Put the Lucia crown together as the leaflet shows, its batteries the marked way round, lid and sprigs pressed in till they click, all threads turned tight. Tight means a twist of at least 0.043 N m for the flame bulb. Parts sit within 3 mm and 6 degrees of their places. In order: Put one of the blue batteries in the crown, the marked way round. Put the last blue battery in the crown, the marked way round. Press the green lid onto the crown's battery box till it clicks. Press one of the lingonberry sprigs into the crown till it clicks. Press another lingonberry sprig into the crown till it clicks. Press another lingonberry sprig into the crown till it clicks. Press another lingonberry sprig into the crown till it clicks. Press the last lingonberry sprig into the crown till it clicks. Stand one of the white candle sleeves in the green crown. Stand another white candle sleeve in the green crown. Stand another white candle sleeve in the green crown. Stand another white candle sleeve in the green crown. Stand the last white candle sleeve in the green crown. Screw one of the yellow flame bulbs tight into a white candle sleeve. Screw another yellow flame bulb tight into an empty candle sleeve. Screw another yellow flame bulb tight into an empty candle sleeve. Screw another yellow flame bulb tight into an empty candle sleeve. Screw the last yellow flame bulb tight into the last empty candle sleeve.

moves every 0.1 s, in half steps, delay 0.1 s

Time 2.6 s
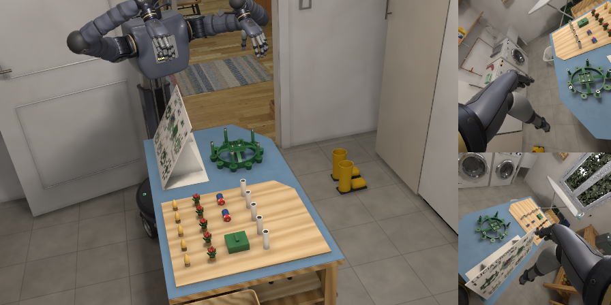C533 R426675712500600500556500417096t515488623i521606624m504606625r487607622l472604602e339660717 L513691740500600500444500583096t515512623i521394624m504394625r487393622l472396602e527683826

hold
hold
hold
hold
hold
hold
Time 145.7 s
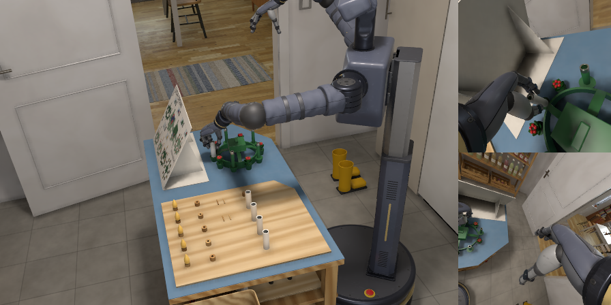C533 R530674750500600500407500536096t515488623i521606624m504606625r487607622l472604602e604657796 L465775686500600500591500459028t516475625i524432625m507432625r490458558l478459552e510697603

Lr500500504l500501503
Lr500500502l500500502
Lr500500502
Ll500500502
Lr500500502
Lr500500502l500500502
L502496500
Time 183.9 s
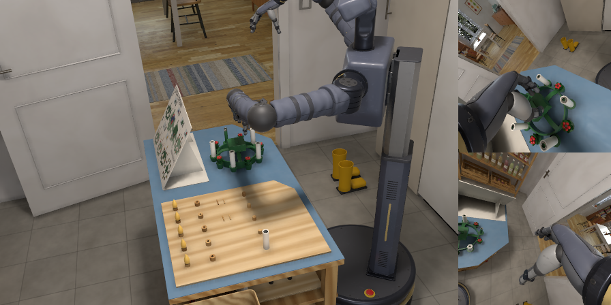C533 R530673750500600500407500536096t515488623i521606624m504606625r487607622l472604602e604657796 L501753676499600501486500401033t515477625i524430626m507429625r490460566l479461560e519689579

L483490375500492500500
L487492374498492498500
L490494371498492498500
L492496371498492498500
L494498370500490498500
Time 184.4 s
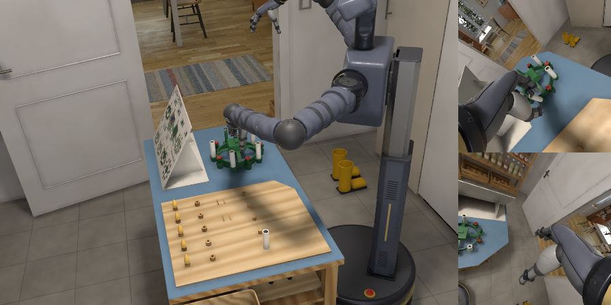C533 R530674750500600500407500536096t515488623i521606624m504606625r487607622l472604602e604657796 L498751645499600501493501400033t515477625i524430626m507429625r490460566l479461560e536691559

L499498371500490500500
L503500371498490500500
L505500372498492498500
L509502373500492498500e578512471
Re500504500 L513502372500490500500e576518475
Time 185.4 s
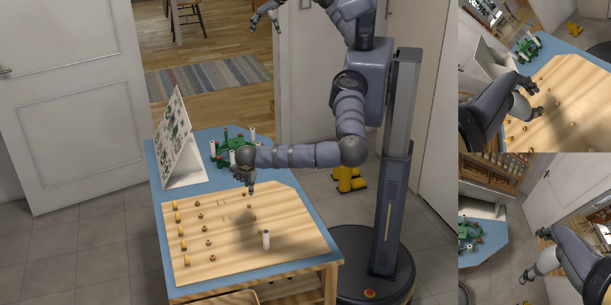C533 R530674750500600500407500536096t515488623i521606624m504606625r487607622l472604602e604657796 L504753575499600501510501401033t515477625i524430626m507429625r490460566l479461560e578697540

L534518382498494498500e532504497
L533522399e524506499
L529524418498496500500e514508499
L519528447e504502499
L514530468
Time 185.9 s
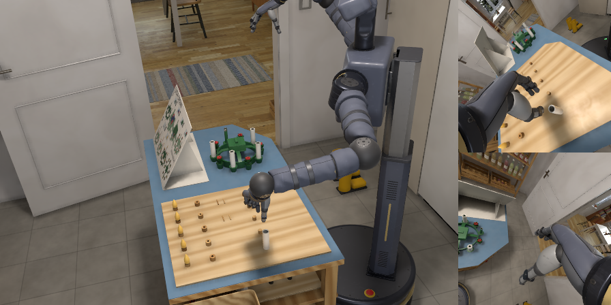C533 R530673750500600500407500536096t515488623i521606624m504606625r487607622l472604602e604657796 L512759548499600501515501401033t515477625i524430626m507429625r490460566l479461560e587699539

L505526487
L501522496
L498516500
L500510500
L500504502
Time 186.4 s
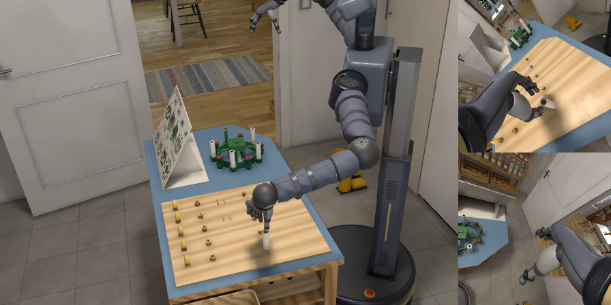C533 R530673750500600500407500536096t515488623i521606624m504606625r487607622l472604602e604657796 L513765545499600500515500401033t515477625i524430626m507429625r490460566l479461560e587699539

hold
hold
hold
L502512500
L502526500502500498500
L502538500
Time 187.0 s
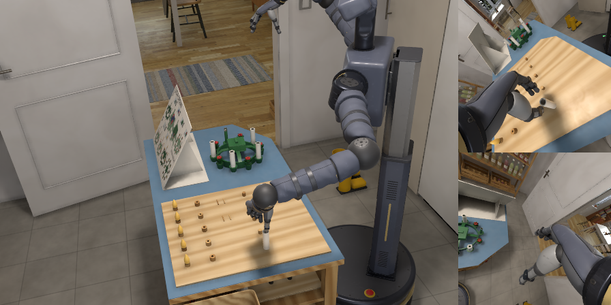C533 R530673750500600500407500536096t515488623i521606624m504606625r487607622l472604602e604657796 L513766545499600500515500401033t515477625i524430626m507429625r490460566l479461560e587699539

L502544500
L502542500
L502536500t500499500i500501500
L500524500t500494499i500504499m500503499r500500499
L500512500t500497500i500502500m500503500r499500500
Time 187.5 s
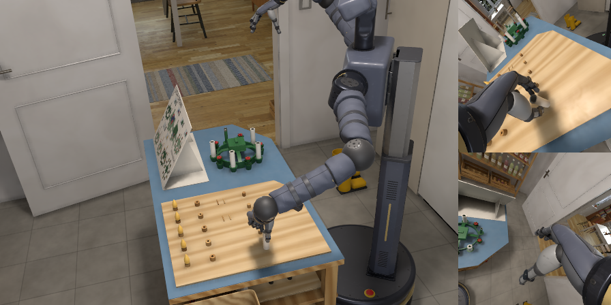C533 R530673750500600500407500536096t515488623i521606624m504606625r487607622l472604602e604657796 L514777545500600501515501401033t515477625i524430626m507429625r490460566l479461560e582700540

L500504500t500494499i500503499m500503499
Lt500501500i500499500m500501500r500500501
Lt500497500i500504500m500503500
Lt500497501m500504501
Li500504500
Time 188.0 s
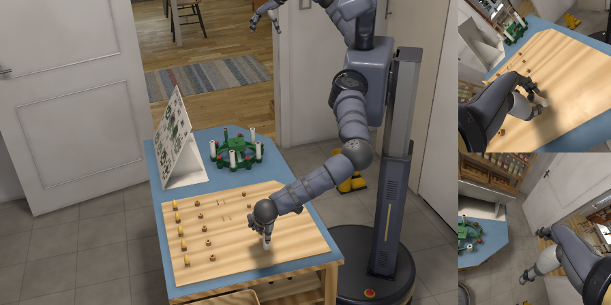C533 R530673750500600500407500536096t515488623i521606624m504606625r487607622l472604602e604657796 L514778545500600501515500401024t515472624i524434625m506433625r490460566l479461560e582700540

Lt500496500i500505500m500505500
Lt500494500i500505500m500505500
Lt500499500i500505500m500506500
Lt500495498i499501499m500501499r500500499
Lt501489497i499502499m500503498r500500498l500500498
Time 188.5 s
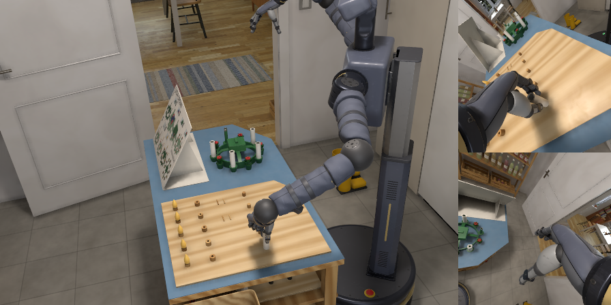C533 R530673750500600500407500536096t515488623i521606624m504606625r487607622l472604602e604657796 L514778545500600501515500401016t515470625i524439626m507439626r490460566l479461560e582700540

Lt501483494i499504498m499504497r500500497
Li499506498m499506497r500500497l501500497
Li499508498m499508497r500500497
Lr500500497l501500498
Lt500487497m500508497r500500497l500500498
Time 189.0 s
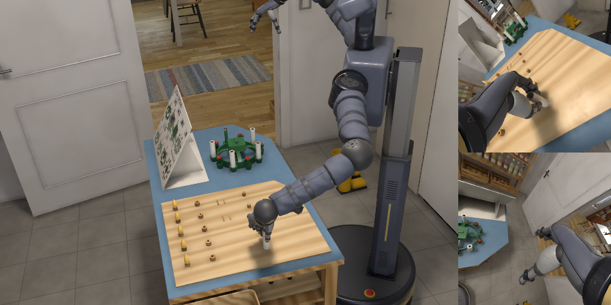C533 R530673750500600500407500536096t515488623i521606624m504606625r487607622l472604602e604657796 L514778545500600501515500401013t516467624i524438625m506438625r490460562l479460556e582700540

Lt500487496r500500497l500500498
hold
Lr500499497l500499498
L500494500
L500484500
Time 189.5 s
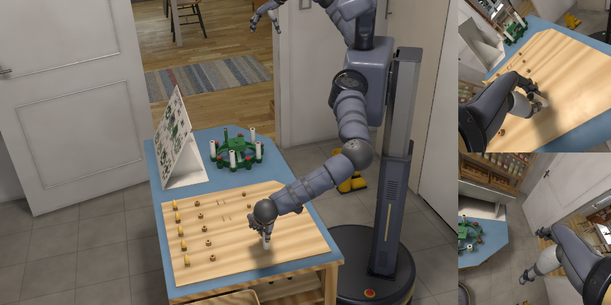C533 R530673750500600500407500536096t515488623i521606624m504606625r487607622l472604602e604657796 L514778545500600501515501401014t515467624i524439625m506438625r490460558l479460553e582700540

L500466502r499499498l500499498
L500450508
L496440528
L489436552r500498499
L483440581500498500500
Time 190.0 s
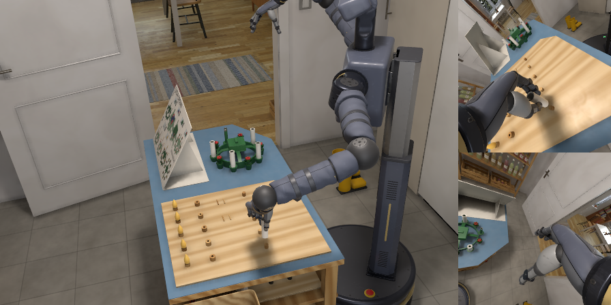C533 R530673750500600500407500536096t515488623i521606624m504606625r487607622l472604602e604657796 L513766549500600501515501401014t515467624i524439625m506438625r490459556l478459551e586699539

L478446605e500502500
L476456616
L473464620
L473474622
L473478622
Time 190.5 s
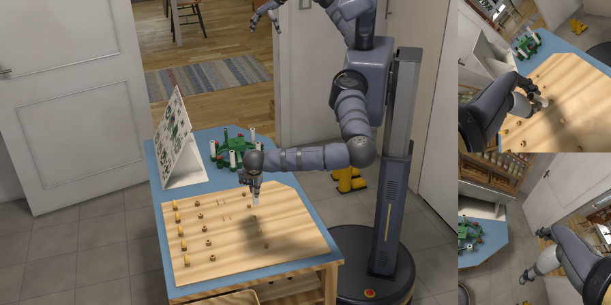C533 R530673750500600500407500536096t515488623i521606624m504606625r487607622l472604602e604657796 L506753582500600500516500401013t515467624i524439625m506438625r490457556l478459551e582697539

L475480622
L476482624500498500500
L474486624
L474486624
L473488622
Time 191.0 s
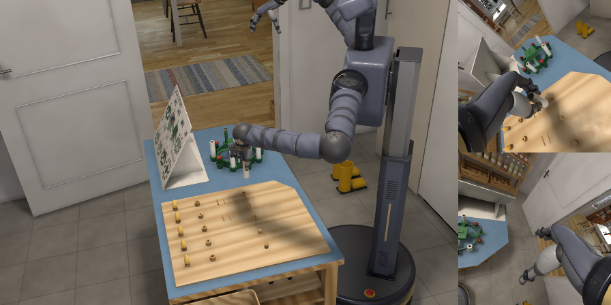C533 R530673750500600500407500536096t515488623i521606624m504606625r487607622l472604602e604657796 L499749612501600500517499401013t515467624i524439625m506438625r490457556l478459551e567694542

L473490622
L474492624502498502500
Re500502500 L474492624e407484561
L474494624t499487496i498508497e407478571
L472494625
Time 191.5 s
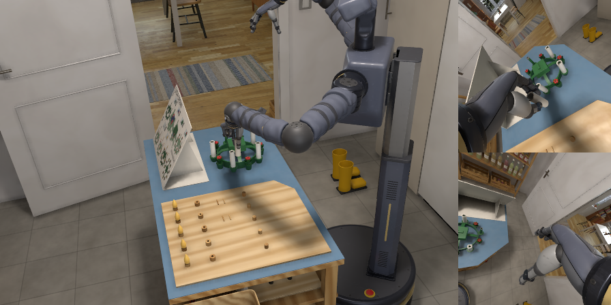C533 R530674750500600500407500536096t515488623i521606624m504606625r487607622l472604602e604657796 L492747650501600500517500401013t515467624i524439625m506438625r490457556l478459551e536690559

L474496624
L473498622
L473500622500498502500
L471500623e438488612
L472502625e449488613
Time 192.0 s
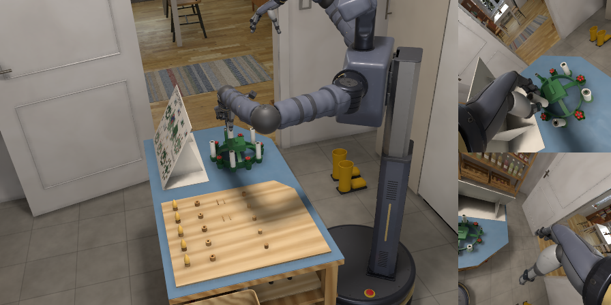C533 R530673750500600500407500536096t515488623i521606624m504606625r487607622l472604602e604657796 L486746680501600500518500402013t514467624i523440625m506438625r490457556l478459551e519688580

L473504620e459496613
L476506606e471502602
L480506586
L484512561
L488514539
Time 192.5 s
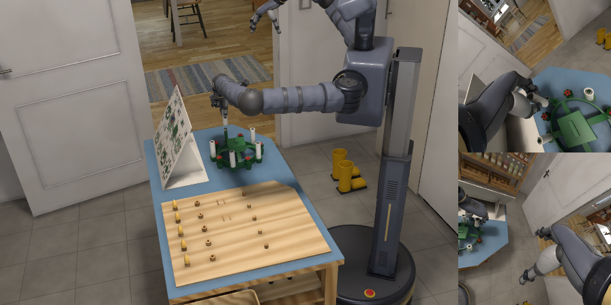C533 R530674750500600500407500536096t515488623i521606624m504606625r487607622l472604602e604657796 L480748709501600500518500402013t514467624i523440625m506438625r490457556l478459551e509687609

L492516518
L497518505
L500516498
L500510498
hold
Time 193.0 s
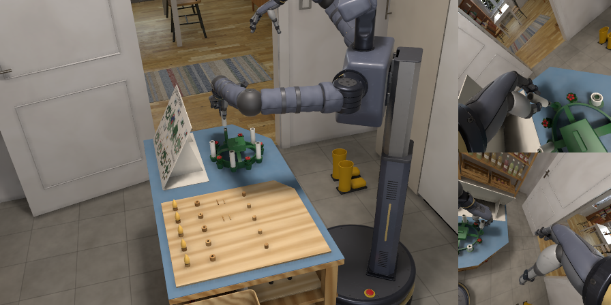C533 R530673750500600500407500536096t515488623i521606624m504606625r487607622l472604602e604657796 L479752713500600500518500402014t514467624i523440625m506438625r490457556l478459551e508690615

L500502500
hold
hold
L502508500
L504514501
L504512501
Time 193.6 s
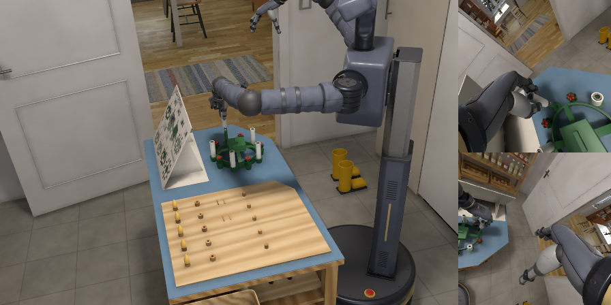C533 R530674750500600500407500536096t515488623i521606624m504606625r487607622l472604602e604657796 L479753713500600500518500402013t514467624i523440625m506438625r490457556l478459551e508691615

L502508500
L500508500
L500510500
L500512500
L500512498
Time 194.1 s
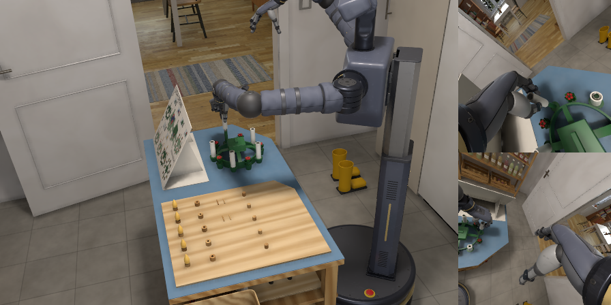C533 R530674750500600500407500536096t515488623i521606624m504606625r487607622l472604602e604657796 L479757713500600500518500402013t514467624i523440625m506438625r490457556l478459551e508693616

hold
hold
hold
L502514500
L500528500
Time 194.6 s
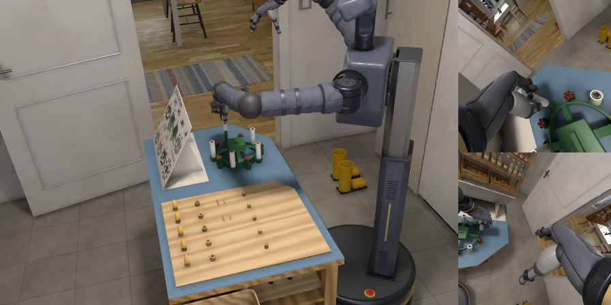C533 R530673750500600500407500536096t515488623i521606624m504606625r487607622l472604602e604657796 L479758713500600500518500402013t514467624i523440625m506438625r490457556l478459551e508694616

L500544500e500516508
L500552500
L502556500
L500552500t502486496i499507498
L500534500
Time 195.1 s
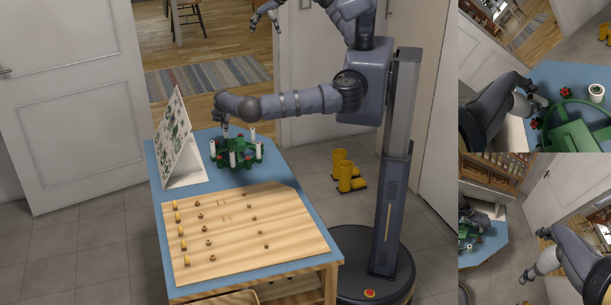C533 R530674750500600500407500536096t515488623i521606624m504606625r487607622l472604602e604657796 L479770713500600500518500402014t514468624i523440625m506438625r490457556l478459551e508699617

L500516502t501490497i499505498m500505498
Lt500496499i500502499m500502499
Lt499501500i500499500m500499500
Lt499502500i500498500m500497500
Lt499503500i500496500m500496500
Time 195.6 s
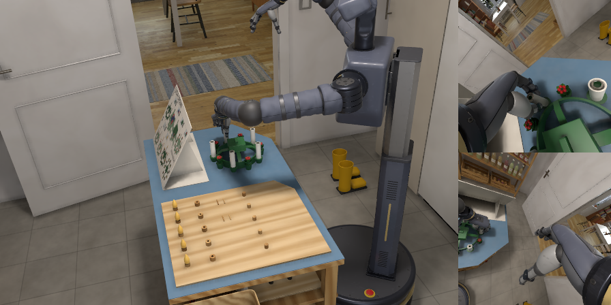C533 R530674750500600500407500536096t515488623i521606624m504606625r487607622l472604602e604657796 L479774713500600500518500402016t515469625i524439625m506438625r490457556l478459551e508702618

Lt500503500i500495500m500495500
Lt500506499i500493500m500494500r500502504l500500503
Lr500501504l500501503
Lt501503500r500502507l501502506
Ll500501503
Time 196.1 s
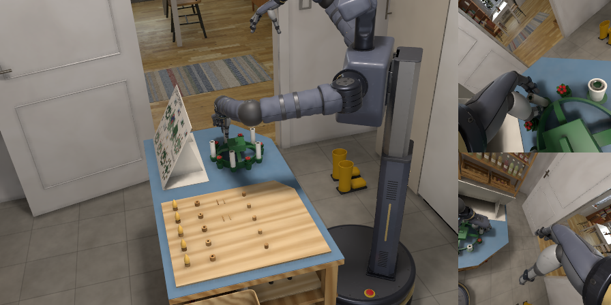C533 R530674750500600500407500536096t515488623i521606624m504606625r487607622l472604602e604657796 L479774713500600500518500402029t514475624i524432625m506431625r490459559l478459553e508702618

Lr500500504l500500503
Lr500500502l500500502
Lr500500502
Lr500500502
Lr500500502l500500501
L500498500
L500482498
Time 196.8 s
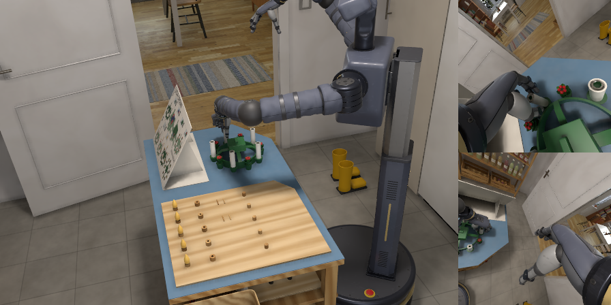C533 R530674750500600500407500536096t515488623i521606624m504606625r487607622l472604602e604657796 L479774713500600500518500402031t515476624i524431625m506430625r490459566l478460559e508702618

L502460498500498500500t500499500i500499500l501501501
L505440493500496500500t500495499i500501500m500502500r500500499l501501500e497458486
L510430479500490498500t500499500r500501500l501500500e500446469
L521432444500478498500t500495499r500500499
L534444411500466500500t500501500r500500501
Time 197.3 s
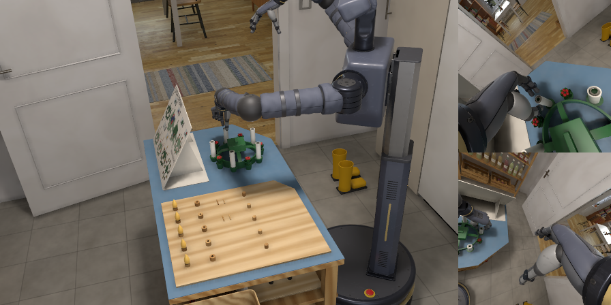C533 R530674750500600500407500536096t515488623i521606624m504606625r487607622l472604602e604657796 L480763711500600500522500402027t515473624i524431625m506431625r490460566l479461559e508694614

L537460386500454500500
L532470374500446498500
L522478373500442498500
L509484373498440498500
L497490374498438498500r500500499e556500408
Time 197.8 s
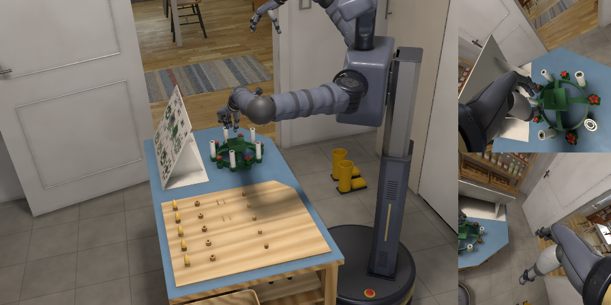C533 R530673750500600500407500536096t515488623i521606624m504606625r487607622l472604602e604657796 L488751678500600501565501424027t515474624i524432625m506432625r490460567l479461559e520684579

L487494374498438500500
L474496373498440500500
L460498374498442498500
L445504377498446498500
L434508383498454498500e537508465
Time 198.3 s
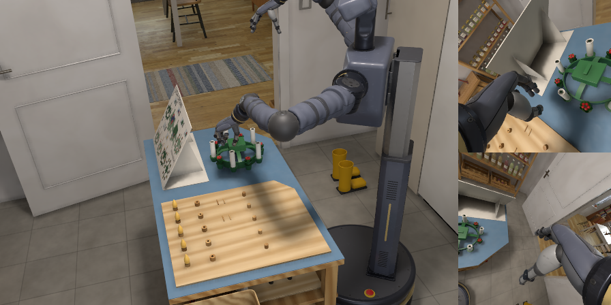C533 R530673750500600500407500536096t515488623i521606624m504606625r487607622l472604602e604657796 L482750644500600501596500471027t515474624i524432625m506432625r490460566l479461559e535687560

L423510392498468498500e526504478
L413512400498480500500e519506484
L404518408e503504497
L398522418
L390528428
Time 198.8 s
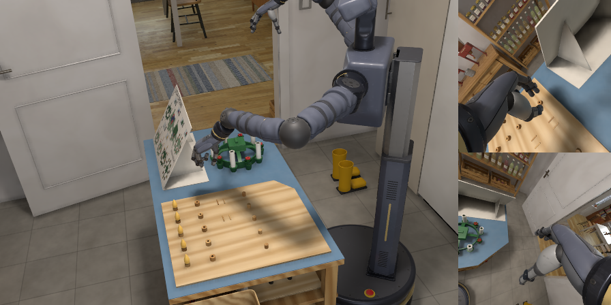C533 R530673750500600500407500536096t515488623i521606624m504606625r487607622l472604602e604657796 L459753616501600500600499492027t515474624i524432625m506432625r490460566l479461559e538688558

L390534438
L404538455
L424542471
L451544484
L474540493
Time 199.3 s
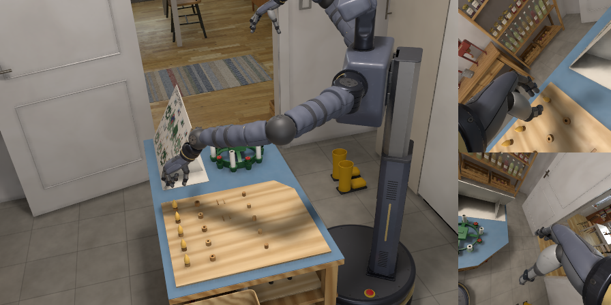C533 R530674750500600500407500536096t515488623i521606624m504606625r487607622l472604602e604657796 L434764603501600500600499492027t515474624i524432625m506432625r490460566l479461559e527692568

L489532498
L498522500
L500516502
L500510502e493498506
hold
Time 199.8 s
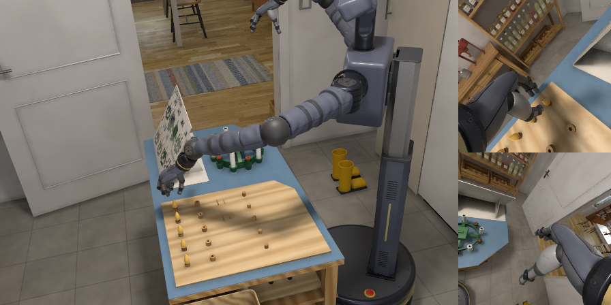C533 R530673750500600500407500536096t515488623i521606624m504606625r487607622l472604602e604657796 L432770602500600500600500492027t515474624i524432625m506432625r490460566l479461559e525694571

L500500500
hold
hold
L498514500
L498528500
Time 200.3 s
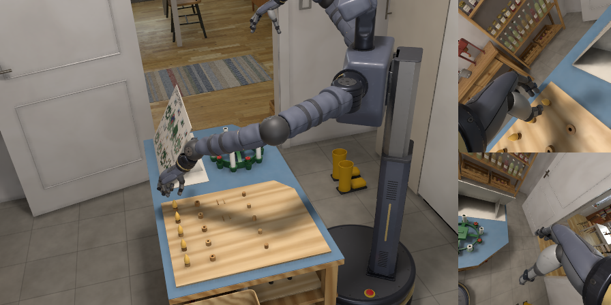C533 R530673750500600500407500536096t515488623i521606624m504606625r487607622l472604602e604657796 L431772602500600500600500492027t515474624i524432625m506432625r490460566l479461559e525694571

L496538501
L494542501
L496542501
L500538500t500498500i500503500m501502500
L502526500t500497500i500501500m500501500
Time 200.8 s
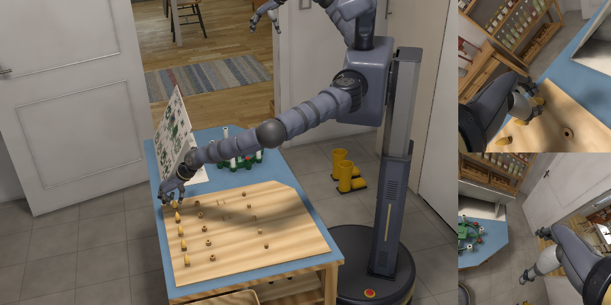C533 R530674750500600500407500536096t515488623i521606624m504606625r487607622l472604602e604657796 L431783603500600500600500492027t515474624i524432625m506432625r490460566l479461559e522699575

L500512500t500498500i500501500m500502500
Lt500498500
Lt501493499i500503500m500504499r500500498l500500498
Lt500497500m500504500r500500501l500501500
Lt500497500i500503500m500504500r500500501
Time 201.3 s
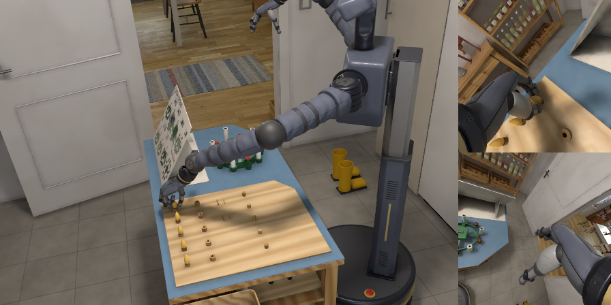C533 R530674750500600500407500536096t515488623i521606624m504606625r487607622l472604602e604657796 L431784603500600500600500492019t516469624i524434625m506436625r490460565l479460558e522700576

Lt499499501i500504501m500503501
Lt499498500m500504500l500500501
Lt500502500i500505500m500499500
Li500507500
Li500506500
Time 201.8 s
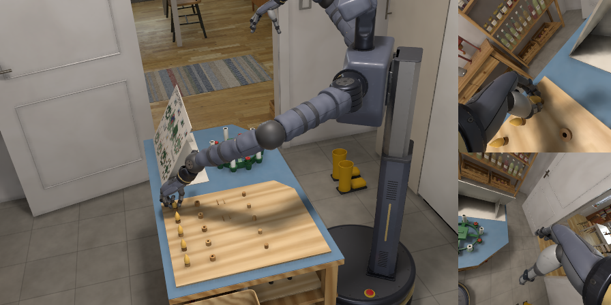C533 R530674750500600500407500536096t515488623i521606624m504606625r487607622l472604602e604657796 L431784603500600500600500492015t515469624i524441626m506438625r490460566l479461560e522700576

Li500506500
Lt500499500i500503499
Lt500495499i499504498m500502499r500500499l500500499
Lt500493499m500503499r500500497l501500497
hold
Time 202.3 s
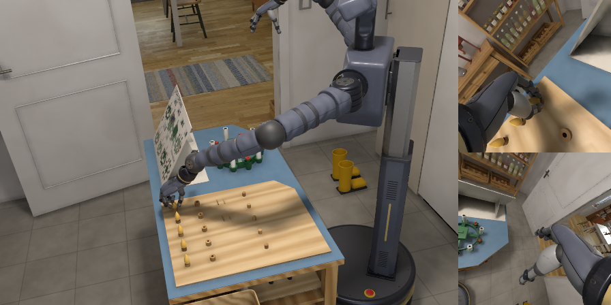C533 R530674750500600500407500536096t515488623i521606624m504606625r487607622l472604602e604657796 L431784603500600500600500492010t515468624i523447625m506438625r490460565l479461559e522700576

Li500502500r500500497
Lt500495498i499503499m500503499r500500497l500500497
Lt500493498i499504499m500504499
Lr500500497
L500494500m500504499r500500497l501499498
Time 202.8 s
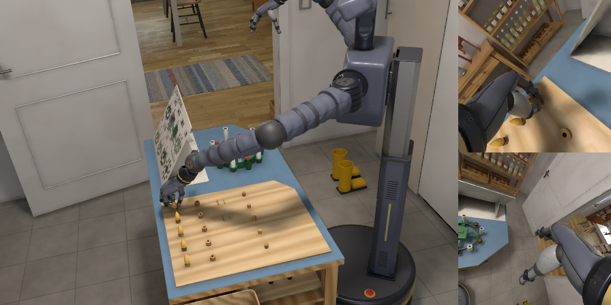C533 R530674750500600500407500536096t515488623i521606624m504606625r487607622l472604602e604657796 L431784603500600500600500492009t515467624i523447625m506439625r490460561l479461555e522700576

L502484500l501499498
L502466500500498500500t501493498m500505498r500499497
L506448501i499504499l500499498e509468484
L524434505500496500500e520462469
L545426511500494500500
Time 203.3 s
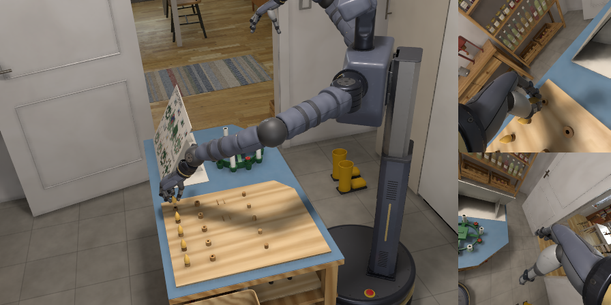C533 R530674750500600500407500536096t515488623i521606624m504606625r487607622l472604602e604657796 L432776603500600500600500493008t515467624i523448625m506439625r491459558l479460552e523696573

L572424519500492500500t500492498r499499499l499499499
L593428531502490498500t501490497i499504498m500505498
L604440545502490498500t501489497i499505498m500506498r499499499
L606450557500488498500r500499499
L601458570500486498500t501488497r500498499
